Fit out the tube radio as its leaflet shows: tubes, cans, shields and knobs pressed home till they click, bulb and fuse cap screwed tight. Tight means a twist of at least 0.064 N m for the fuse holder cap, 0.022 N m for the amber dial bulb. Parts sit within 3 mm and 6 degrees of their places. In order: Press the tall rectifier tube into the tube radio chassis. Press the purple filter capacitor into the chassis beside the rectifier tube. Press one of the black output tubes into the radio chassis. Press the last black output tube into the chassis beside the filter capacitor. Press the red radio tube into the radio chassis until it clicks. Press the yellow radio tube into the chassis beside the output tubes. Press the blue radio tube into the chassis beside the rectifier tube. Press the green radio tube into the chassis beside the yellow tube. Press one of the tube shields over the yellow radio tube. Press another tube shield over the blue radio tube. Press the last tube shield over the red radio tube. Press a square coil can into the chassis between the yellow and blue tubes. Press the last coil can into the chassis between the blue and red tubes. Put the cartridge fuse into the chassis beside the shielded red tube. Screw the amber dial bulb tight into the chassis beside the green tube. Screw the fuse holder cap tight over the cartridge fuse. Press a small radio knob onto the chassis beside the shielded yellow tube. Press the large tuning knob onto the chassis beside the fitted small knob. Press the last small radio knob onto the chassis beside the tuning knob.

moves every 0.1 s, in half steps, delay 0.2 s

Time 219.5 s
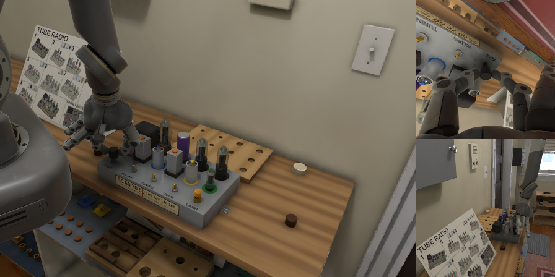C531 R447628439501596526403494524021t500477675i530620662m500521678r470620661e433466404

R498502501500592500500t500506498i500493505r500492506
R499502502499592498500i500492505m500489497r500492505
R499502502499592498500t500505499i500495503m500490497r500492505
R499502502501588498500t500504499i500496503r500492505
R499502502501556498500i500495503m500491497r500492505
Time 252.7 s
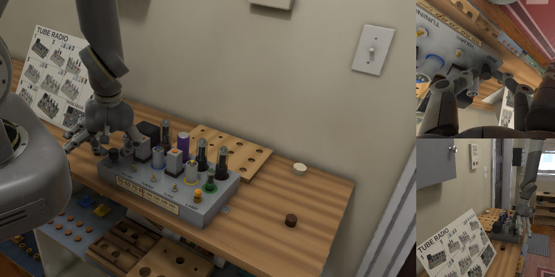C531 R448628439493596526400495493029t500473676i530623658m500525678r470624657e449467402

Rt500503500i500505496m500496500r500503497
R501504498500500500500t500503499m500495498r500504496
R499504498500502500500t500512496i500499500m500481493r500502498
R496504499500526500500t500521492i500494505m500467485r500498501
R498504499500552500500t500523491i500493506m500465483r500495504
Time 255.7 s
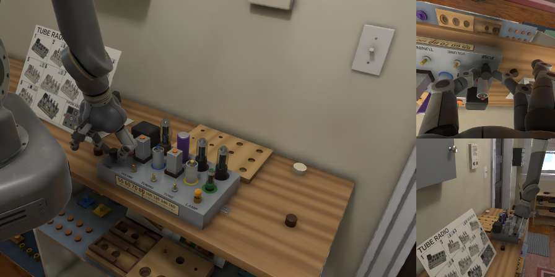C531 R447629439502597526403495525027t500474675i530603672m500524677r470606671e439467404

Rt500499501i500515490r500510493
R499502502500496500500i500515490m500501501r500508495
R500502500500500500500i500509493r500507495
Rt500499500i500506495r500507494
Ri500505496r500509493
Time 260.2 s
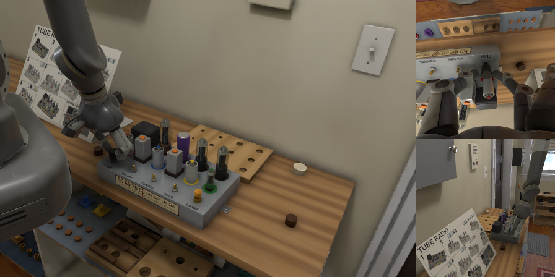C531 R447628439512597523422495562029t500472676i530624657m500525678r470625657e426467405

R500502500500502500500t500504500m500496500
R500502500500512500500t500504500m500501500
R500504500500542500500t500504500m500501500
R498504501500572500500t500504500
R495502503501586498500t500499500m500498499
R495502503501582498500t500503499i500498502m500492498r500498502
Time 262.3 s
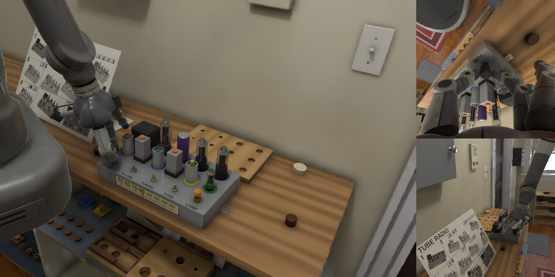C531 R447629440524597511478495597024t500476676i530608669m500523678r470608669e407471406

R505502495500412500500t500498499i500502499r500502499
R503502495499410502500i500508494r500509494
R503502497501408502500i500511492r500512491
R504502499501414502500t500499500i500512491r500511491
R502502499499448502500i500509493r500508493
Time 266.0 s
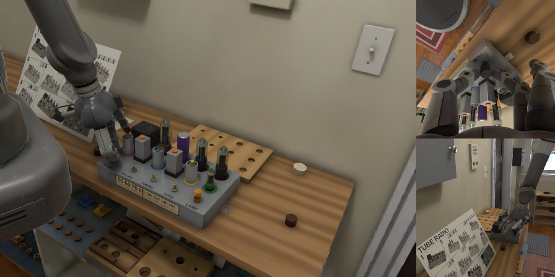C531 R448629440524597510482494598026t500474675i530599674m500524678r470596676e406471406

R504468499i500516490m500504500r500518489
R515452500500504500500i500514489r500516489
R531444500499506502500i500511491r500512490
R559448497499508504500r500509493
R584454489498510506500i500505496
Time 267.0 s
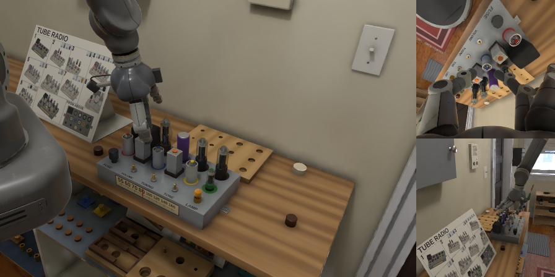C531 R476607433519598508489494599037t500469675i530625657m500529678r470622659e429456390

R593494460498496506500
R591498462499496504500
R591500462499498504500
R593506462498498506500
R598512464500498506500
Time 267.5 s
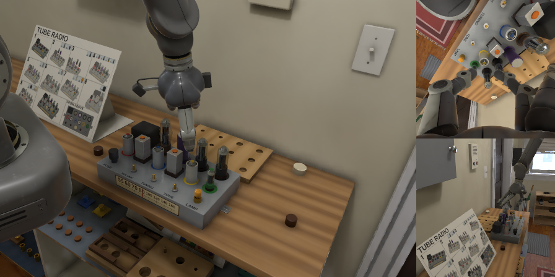C531 R501605422514599507486495599037t500469675i530625657m500529678r470622659e448455385

R600518464500498506500
R599522468500498506500
R598530472498496506500e572536500
R599536476498496506500e573544505
R597544476500494506500e577548499
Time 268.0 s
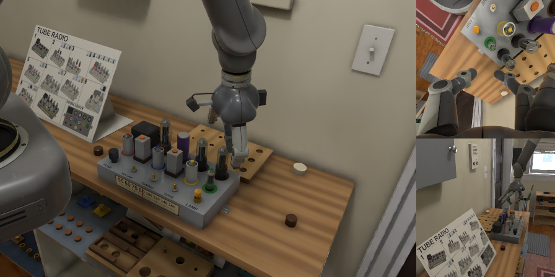C531 R531610412506600506483495598037t500469675i530625657m500529678r470622659e470463383

R593548475500492506500e576552493
R588554473501490504500
R586558473499488504500
R573562475499488504500
R559566480499490502500
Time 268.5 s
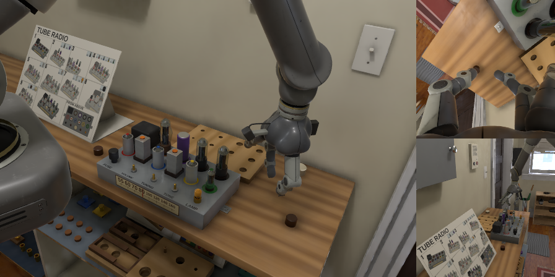C531 R554623406500600506475495597037t500469675i530625657m500529678r470622659e493480383

R537558487500492500500
R516546494
R504528499
R500512500
hold
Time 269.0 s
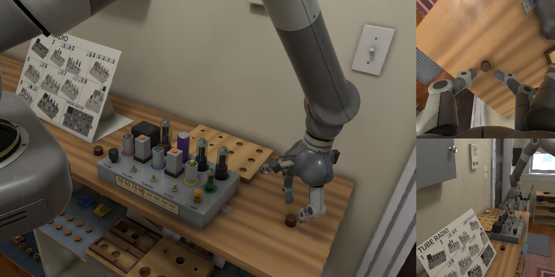C531 R563636403498600505469495595037t500469675i530625657m500529678r470622659e503493382

hold
hold
R499504502
hold
R499514502
R499528502
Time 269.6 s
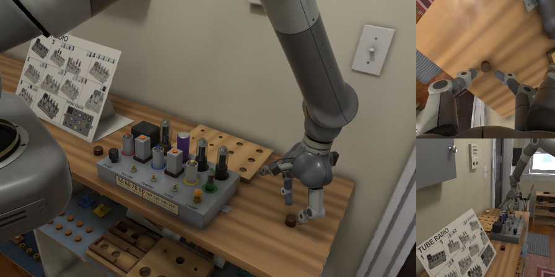C531 R563637403498600505469495595037t500469675i530625657m500529678r470622659e503493382

R499538502
R501538502
R500528500
R500512500
hold
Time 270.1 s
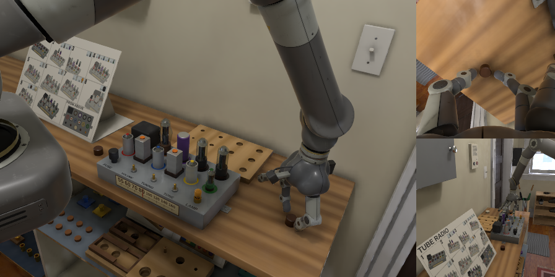C531 R563644403498600505469495595037t500469675i530625657m500529678r470622659e506499382

Rt500499501
Rt500500501m500499501r500502498
Rt500504501m500496501
Rm500496500
Rt500505500m500494500r500503497
Rt500506500m500494500
Rt500506500m500495500
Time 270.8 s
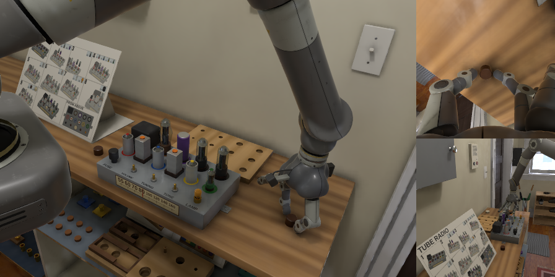C531 R563645403499600505469495595032t500471676i530625657m500526678r470621660e506499383

Rt500506500m500494500
Rt500506498i500499501m500491497r500503497
Rt500514494i500495504m500477490r500500499
Rt500522490i500493506m500466483r500496503
Rt500523490i500493506m500465482r500494505
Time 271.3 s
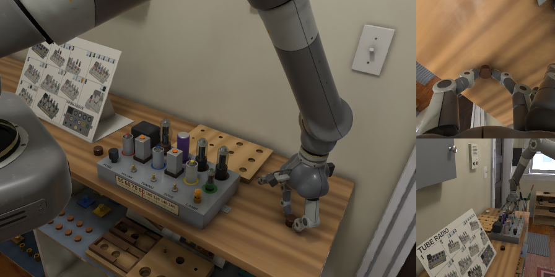C531 R563645403499600505469495595023t500475676i530624657m500522679r470620661e506499383

R500492500i500492506m500465483r500495504
R498474499i500492506r500496503
R489454495502494501500i500492506r500497502e477454494
R476440488502488501500i500492505r500497502e468436488
R459432481500480500500i500492505r500498501e461422475
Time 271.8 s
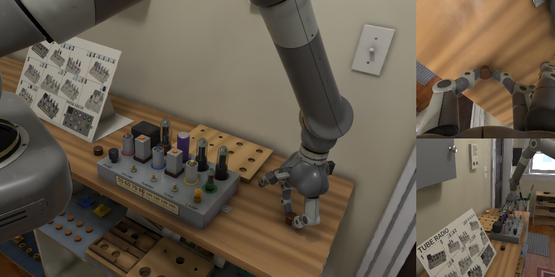C531 R562641403498600505469495595020t500477675i530613666m500521678r470611668e504494382

R448428478501472498500i500493504r500498501
R438430476501468498500i500493504r500497502
R432434474500468500500i500494503r500496503
R430444482499468502500
R428454490499466502500i500496502r500499500
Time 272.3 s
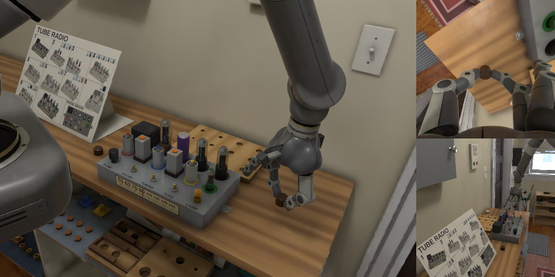C531 R547619397499600506444494583020t500477675i530601674m500521678r470607671e492473373

R421468500499466502500i500496502r500502498
R415480509498466501500
R410490520498466501500
R406498527499466502500
R405506531499468502500
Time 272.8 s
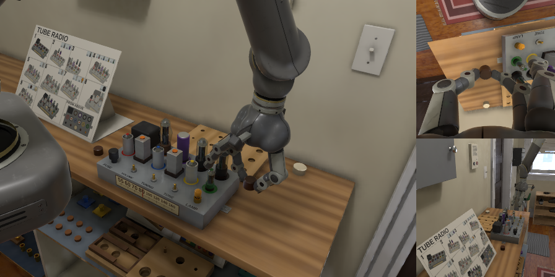C531 R525611398497600505421495560020t500477675i530596676m500521678r470602674e479461368

R406510536498470501500e460484520
R411518541498474501500e465492530
R414528544499476502500e474500535
R427540541499482502500e487510540
R443548537499488502500
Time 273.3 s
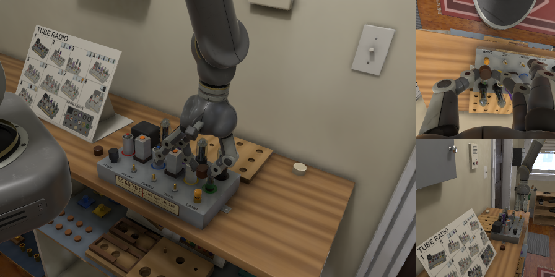C531 R501613407496600503408495539020t500477675i530596676m500521678r470602674e470459375

R467548524499494502500
R487540511
R497524503
R500512500
hold
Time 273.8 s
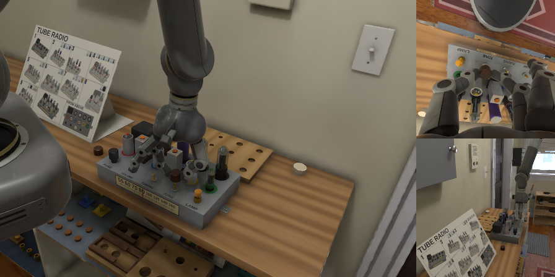C531 R491625414494600502405494531020t500477675i530596676m500521678r470602674e473465385

hold
hold
R498508499
R498512501
R499512502
R500508500
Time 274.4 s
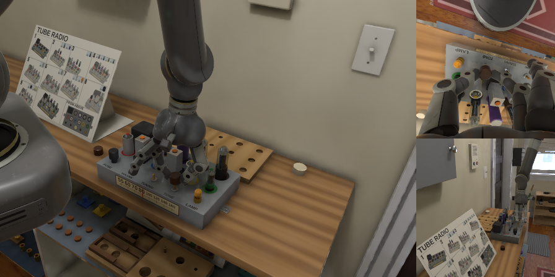C531 R490626414494600502405494531020t500477675i530596676m500521678r470602674e474466386

R501508498
R501510498
R500512500
R500516500
R500518500
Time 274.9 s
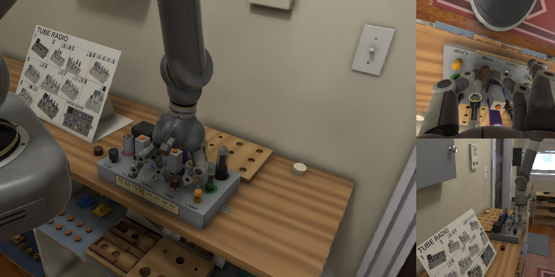C531 R490628414494600502405494531020t500477675i530596676m500521678r470602674e475467387

R500516500
R499510498
hold
hold
R501510498
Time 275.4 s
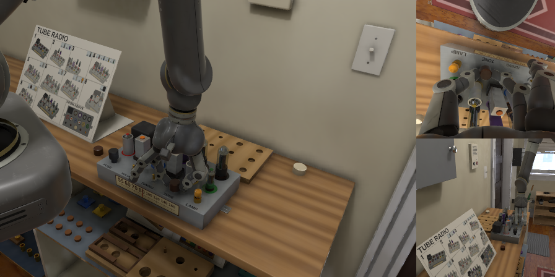C531 R490631414494600502405494531020t500477675i530596676m500521678r470602674e477469388

R501518498
R499520498
R499522498
R499522498
R499520498
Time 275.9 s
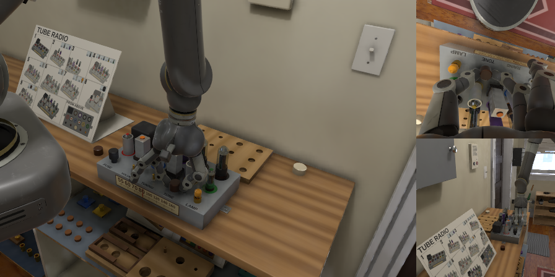C531 R490632414495600502405494531020t500478675i530596676m500521677r470602674e478470389

R499512498
R499504498
R499500498
R499494498
hold
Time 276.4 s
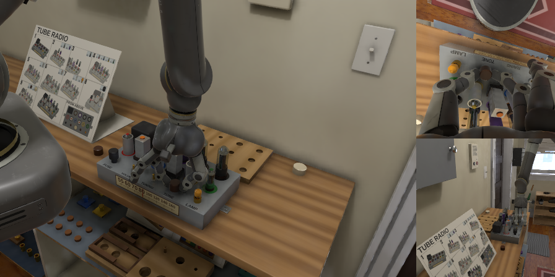C531 R490632414494600502405494531020t500477675i530596676m500520677r470602674e477470388

hold
R501498498t500518493i500499500m500473488r500505497
R502502501t500506498m500491497r500502499
Rt500499500i500501500m500501500r500501500
Rt500498500i500501500m500502500r500499500
Rt500497500m500502500
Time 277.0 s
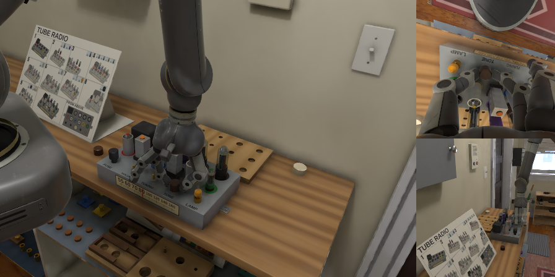C531 R490632414494600502405494531022t500476675i530595676m500521678r470603674e477470388

R500500500t500496500m500503500r500498501
R500484500t500491500i500514492m500508500r500510494
R502466501t500493500i500520487m500508500r500516489
R512448501501498498500i500520487m500506500r500518488
R526438505502496499500i500515489r500513490
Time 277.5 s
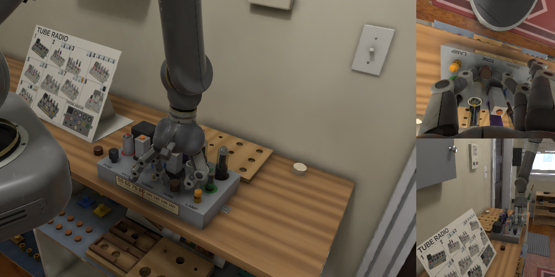C531 R491629414494600502405494531034t500470676i530602673m500527678r470605672e475467386

R549434517504496499500i500510492r500510492e475462454
R570436526504496499500i500507494r500506495
R583446538504496499500r500504497
R589460546506496500500i500503498
R592474551507496498500r500501499
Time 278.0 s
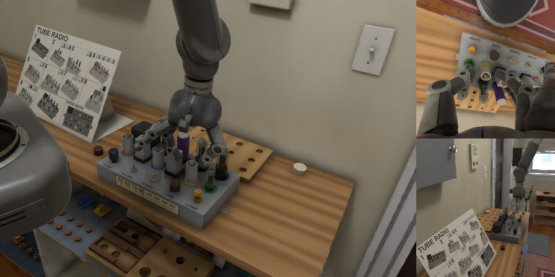C531 R503611419496600505404495528042t500467675i530623658m500531678r470623658e471459376

R594482551507496498500r500501499
R592494551509496498500
R597506550509496496500
R597522548509496496500e549548517
R593532547509494498500
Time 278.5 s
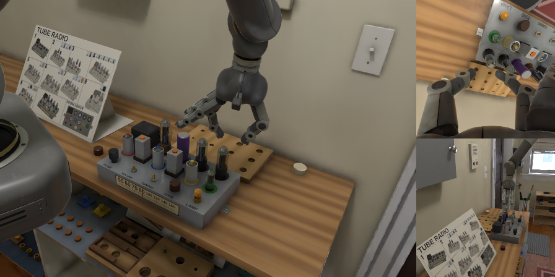C531 R532605434497599512403494523042t500467675i530625657m500531678r470623659e483468377

R592540545509494498500
R593544541509492496500
R591548540509492496500
R589550538509492496500
R589554538509492496500
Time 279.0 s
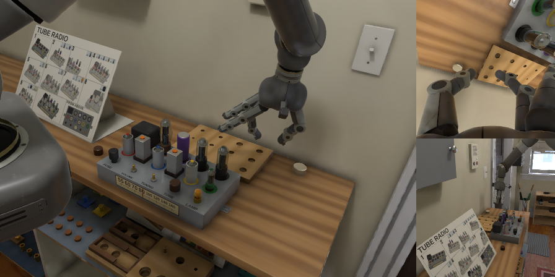C531 R555614445497598518402494516042t500467675i530625657m500531678r470623659e500489382

R587558537509492496500
R574564532509494498500
R557566525507498498500
R535556515505500497500
R514544508
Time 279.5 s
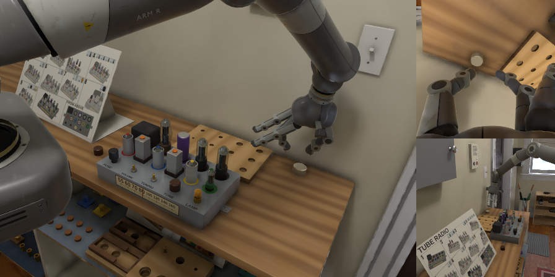C531 R577629455496597524401493509042t500467675i530625657m500531678r470623659e512519386

R503526503
hold
R499504502
hold
hold
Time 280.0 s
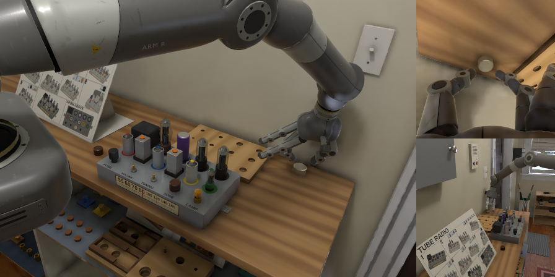C531 R581636457497597526401494509042t500467675i530625657m500531678r470623659e513525386

hold
hold
hold
R499518502t500496500m500504500
R499534504
R499542502
